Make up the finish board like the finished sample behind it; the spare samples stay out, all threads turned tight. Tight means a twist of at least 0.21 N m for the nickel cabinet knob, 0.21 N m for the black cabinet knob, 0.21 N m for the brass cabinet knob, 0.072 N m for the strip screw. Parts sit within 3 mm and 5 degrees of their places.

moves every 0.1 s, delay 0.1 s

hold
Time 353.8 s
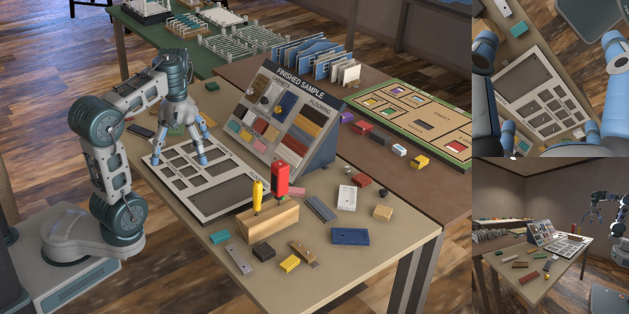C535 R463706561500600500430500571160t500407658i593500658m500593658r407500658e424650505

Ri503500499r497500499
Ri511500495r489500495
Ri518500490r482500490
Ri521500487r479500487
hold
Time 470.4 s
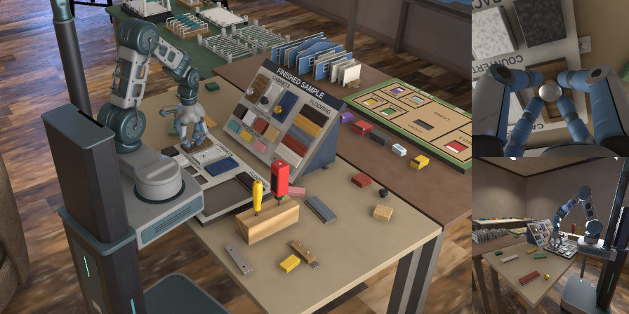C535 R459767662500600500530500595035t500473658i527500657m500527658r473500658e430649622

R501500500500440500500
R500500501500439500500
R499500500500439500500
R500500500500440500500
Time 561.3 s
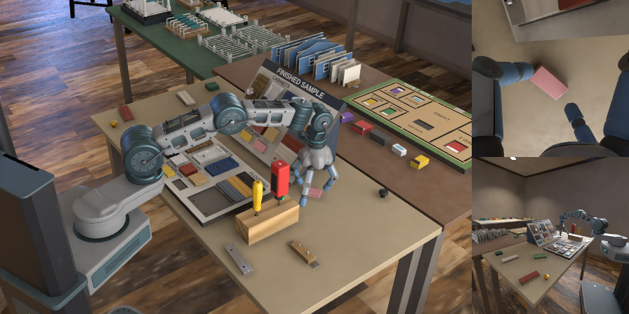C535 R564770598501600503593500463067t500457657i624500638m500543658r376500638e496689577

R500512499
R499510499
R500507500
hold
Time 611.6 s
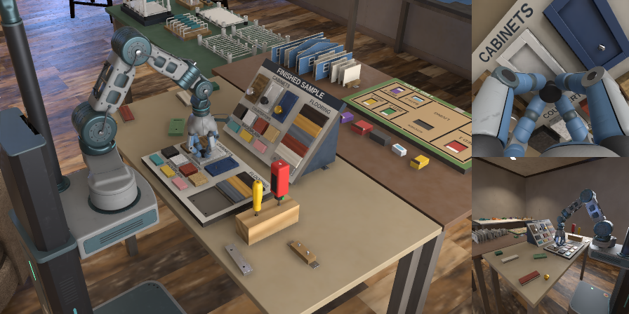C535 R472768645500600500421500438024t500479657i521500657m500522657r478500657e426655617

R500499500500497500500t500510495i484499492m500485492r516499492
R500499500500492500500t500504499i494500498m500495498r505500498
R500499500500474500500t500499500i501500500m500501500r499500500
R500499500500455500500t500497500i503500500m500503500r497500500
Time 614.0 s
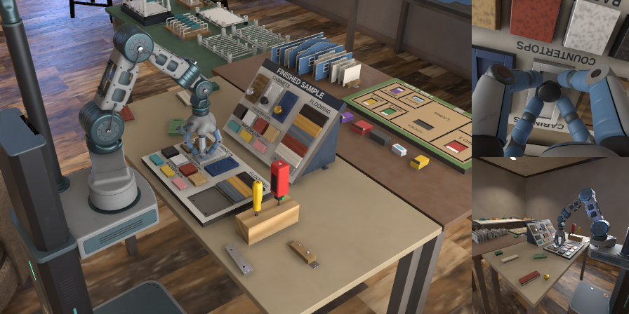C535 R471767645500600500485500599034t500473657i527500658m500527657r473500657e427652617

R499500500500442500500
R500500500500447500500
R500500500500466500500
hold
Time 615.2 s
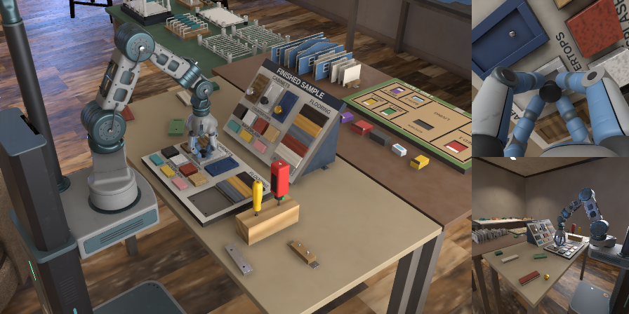C535 R472768644500600500434500575028t500477658i523500658m500524658r476500658e428652617

R500500500500558500500t500517492i475500487m500478488r524500487
R500500500500558500500t500517491i474500485m500476486r525500485
R500499500500558500500m500477487r525500486
R500499500500558500500i475500486
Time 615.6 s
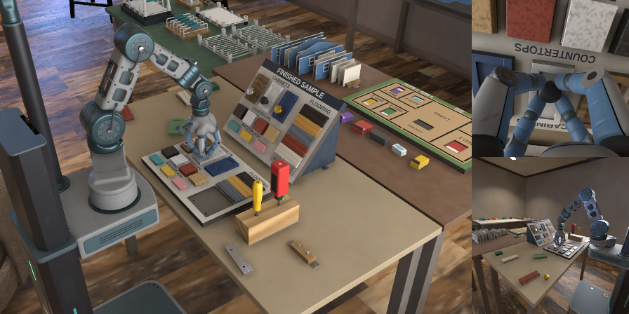C535 R471768644500600500512500599024t500479657i521500657m500522657r478500657e428652617

R500499500500558500500e497504500
R500499500500557500500
R500499500500557500500
R500499500500558500500
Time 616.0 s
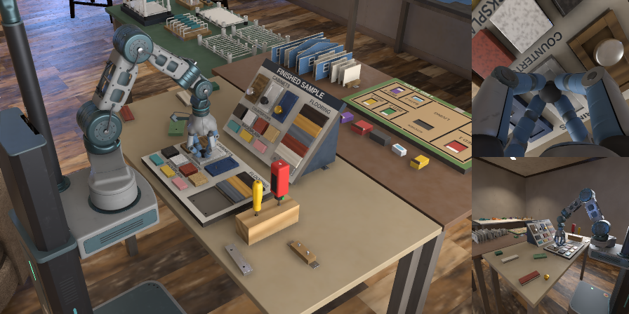C535 R471768645500600500583500556024t500479657i521500657m500522657r478500657e427653617

R500499500500558500500
R500499500500558500500
R500499500500557500500
R500499500500557500500
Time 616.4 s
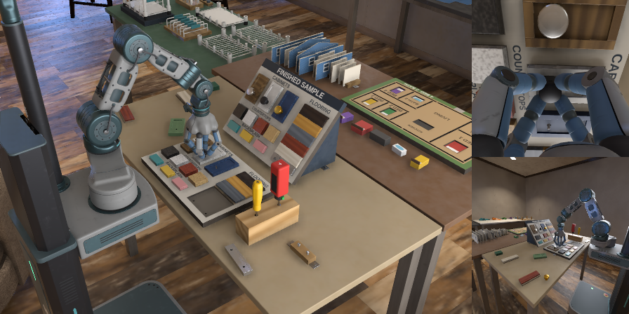C535 R472768645500600500597500475024t500479657i521500657m500522657r478500657e427653617

R500499500500558500500e495503498
R500499500500558500500
R500499500500558499500
R500499500500558500500
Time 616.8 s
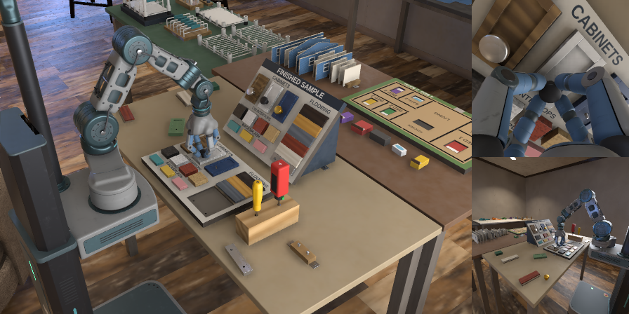C535 R472768645500600500545500411024t500479657i521500657m500522657r478500657e426654617

R500499500500558500500
R500499500500558500500
R500499500500558499500t500511495i482500491m500484492r517500491
R500499500500554500500i481499491m500483492r519499491
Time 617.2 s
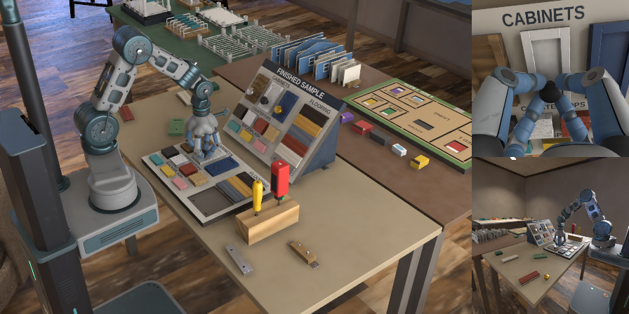C535 R472768645500600500463500407024t500479657i521500657m500522657r478500657e426654617

R500499500500534500500t500513494i478499489m500480490r521499489
R500500500500513500500t500514493i476499487m500477488r523499487
Rt500515493i475500486m500476487r524500486
hold
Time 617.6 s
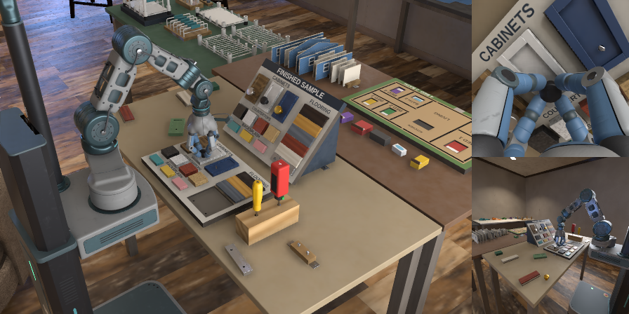C535 R472768645500600500422500437023t500479656i521500657m500522657r479500657e426654617

Rt500511495i481500491m500482491r519500491
Rt500504498i493500497m500494497r506500497
Rt500499500i501500500m500501500r499500500
Rt500497500i503500500m500503500r497500500
Rt500495500i505500500m500505500r495500500
R500500500500501500500t500490500i510500499m500509500r491500500
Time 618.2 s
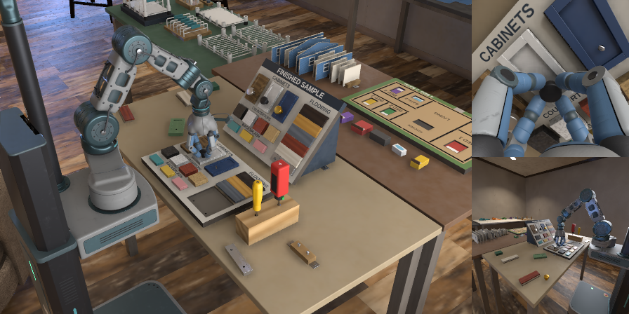C535 R472768645500600500422500437027t500478657i523500658m500524657r477500657e426654617

R500500500i509500500
Ri506500500m500505500
Ri502500500
Rt500500501
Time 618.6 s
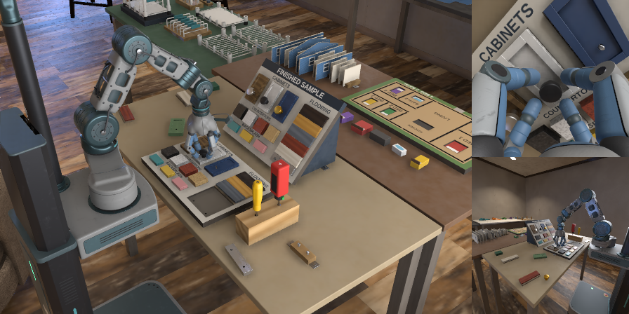C535 R472768645500600500422500438045t500468657i532500657m500532657r469500657e426654617

R500499500
R500494500
R500487500
R500481499
R500479499
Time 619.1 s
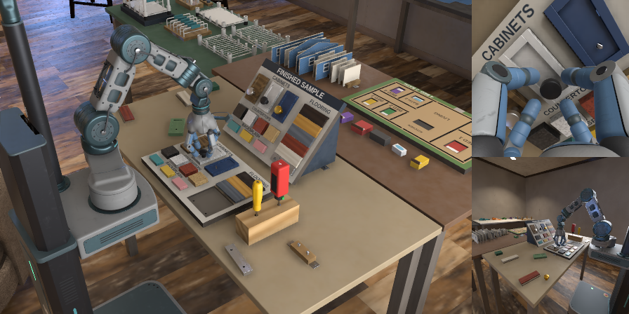C535 R472765645500600500422500438045t500468658i532500657m500532657r468500657e425653616

R500486500
hold
hold
hold
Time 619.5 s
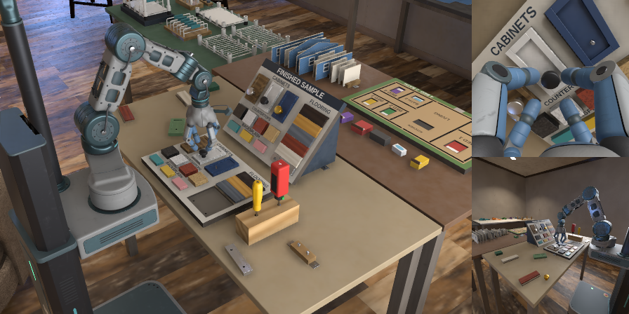C535 R471759645500600500422500438045t500468658i532500657m500532657r468500657e422651615

Ri501500501m500500501r500500501
R500499500t500491503i514500504m500509504r486500504
Rt500472505i542500505m500529506r458500505
Rt500453503i573500492m500547503r427500492
Rt500451497i576500479m500548498r424500479
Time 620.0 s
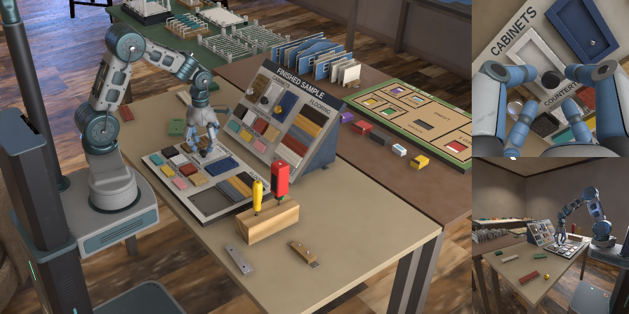C535 R472759645500600500422500438064t500458661i545500661m500541661r455500661e422651615

Rm500538494r446500477
Rt500482495
Rt500493498i512500491m500510497r488500491
hold
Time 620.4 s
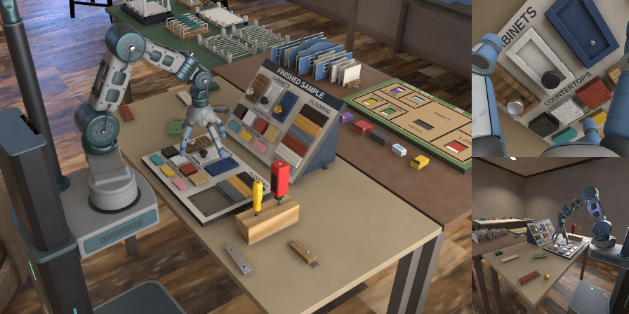C535 R471759645500600500422500438160t500410658i618500643m500590658r381500643e422651615

R498500501500499500500t500506500m500494500
R489501511500495500500t500512500m500488500
R478502523500489500500t500512500m500488500
R467503534500480500500t500511500m500489500e483506511
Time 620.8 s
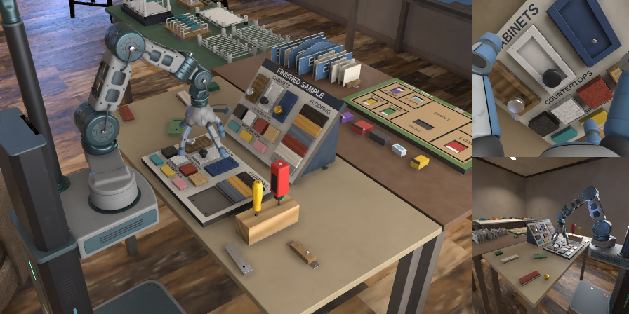C535 R470759646500600500424500435155t500413658i624500638m500587658r376500638e421651615

R460503541500473499500t500507500
R456503544500467499500t500504501i499500501m500495501r501500501
R456503544499464499500t500503500i500500499m500497500r500500499
R457504544500462499500t500503500i500500499m500497500r500500499
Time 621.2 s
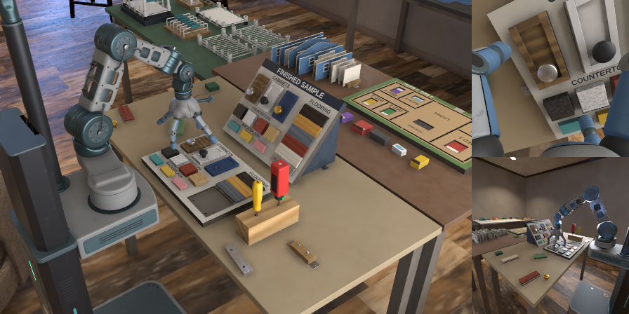C535 R454761663501600500453500412134t500424658i624500638m500577658r376500638e413653621

R456503544500462500500i501500499m500498499r499500499
R456503543500464500500m500499500
R457504543501467499500t500506500i499500502m500490500r501500502
R457504544501472499500t500502500i499500501m500497500r501500501
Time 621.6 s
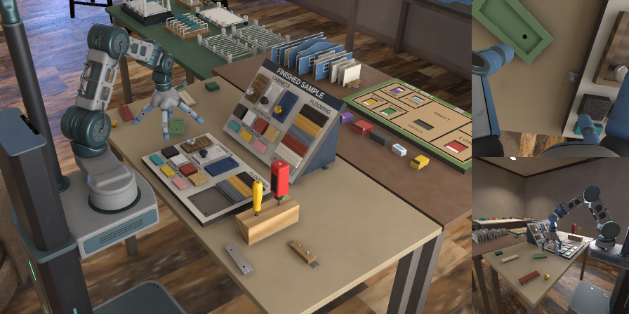C535 R435762681502600499507499400128t500427658i625500637m500574658r375500637e406656629

R457503544501478500500t500507500i495500504m500490500r505500504
R457503544501487500500t500497500i500500499m500504500r500500499
R457504544i501500499r499500499e482522525
R457504544m500506499e482526526
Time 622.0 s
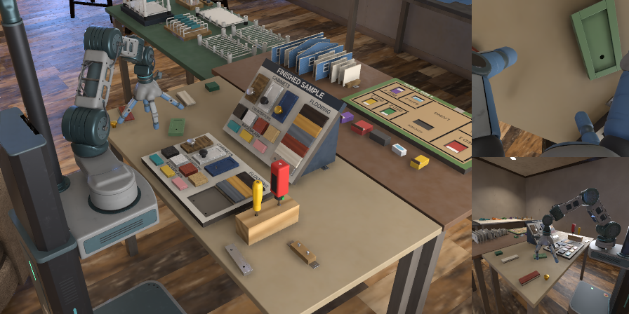C535 R416764700503600501539499408116t500432658i621500640m500567658r379500640e399661640

R457504544e483528527
R457504543e484531529
R459505542e486535528
R466508535501500501500
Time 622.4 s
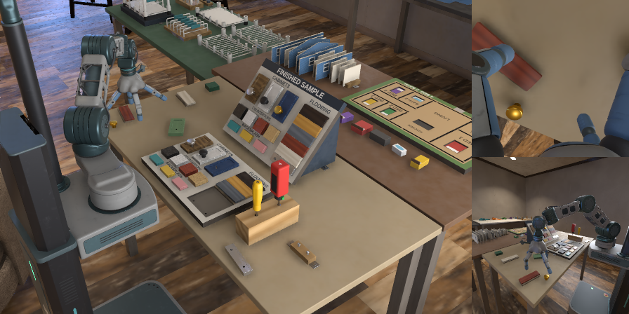C535 R397765719503600500539499408127t500427658i624500638m500573657r376500638e391674651

R475509526
R488506514
R496502505
hold
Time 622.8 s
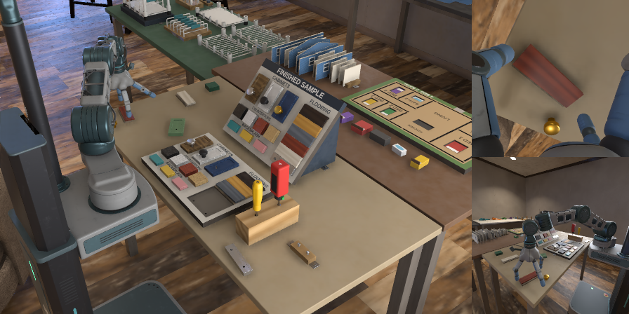C535 R386769730503600501539499408127t500427658i624500638m500573657r376500638e388686659

hold
hold
hold
R501506499
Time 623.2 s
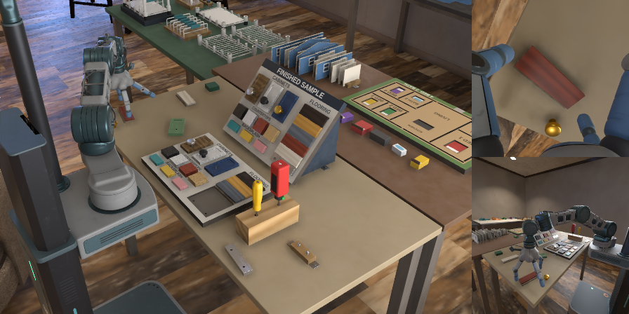C535 R386769730503600501539500408127t500427658i624500638m500573657r376500638e388686659

R501512499
R501514499
R501512500
R500510500
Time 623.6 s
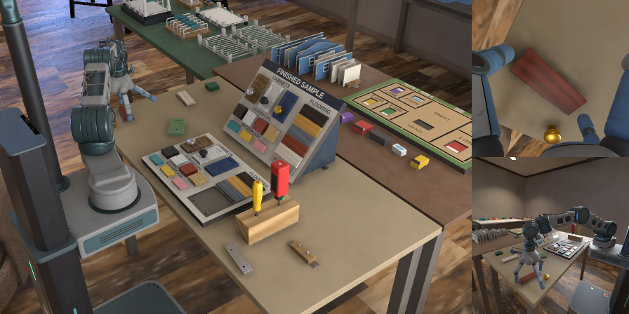C535 R386773730502600501539500408127t500427658i624500638m500573657r376500638e388688660

R500507500
R500503500
hold
hold
Rt500511499m500489500
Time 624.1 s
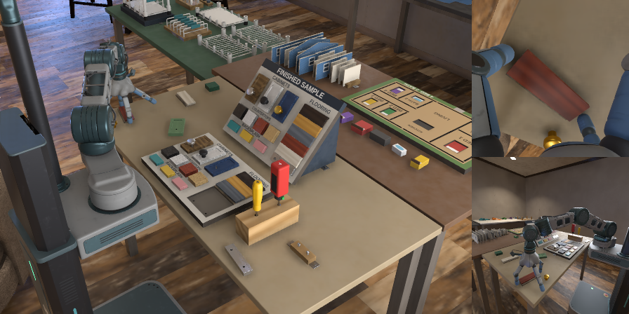C535 R386776730502600501539500408127t500427658i624500638m500573657r376500638e388689660

Rt500502500i499500501m500495501r501500501
Rt500503500i494500505m500492501r506500505
Rt500501500i499500500m500498500r501500500
Rt500506500i497500502m500493500r503500502
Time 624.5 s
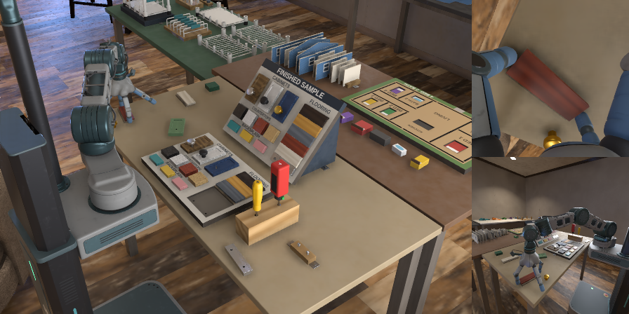C535 R386776730502600501539500408117t500431658i621500640m500567658r379500640e388689660

Ri495500504r505500504
R500497500i497500503r503500503
R500492500i496500503r504500503
R504483495500499500500i495500504r505500504
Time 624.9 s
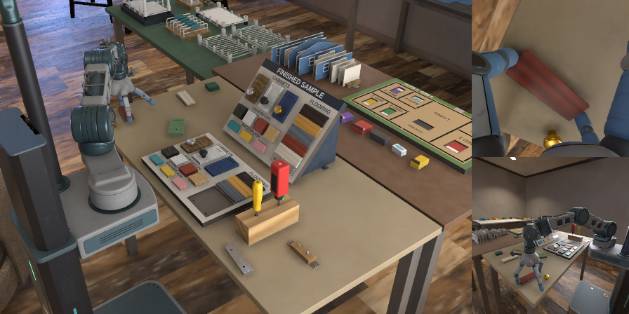C535 R386775730502600501539500408114t500433658i618500643m500567658r382500643e388689660

R509474487i494500505r506500505
R517473476
R524481465i495500503r505500503
R529490458499499500500i498500501r502500501e506466470
